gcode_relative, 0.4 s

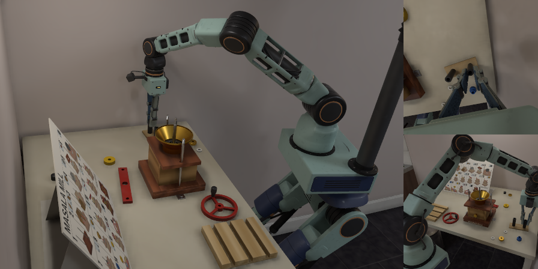R 538 -271 63, 0 0 -100, 26 -96 0, 17. Camera 648 1057 783, -19 -85 -50, -98 16 11

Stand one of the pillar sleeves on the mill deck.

G91 G1 X-1.6 Y10.4 Z48.2 A0.0 B0.0 C3.7 S7.6
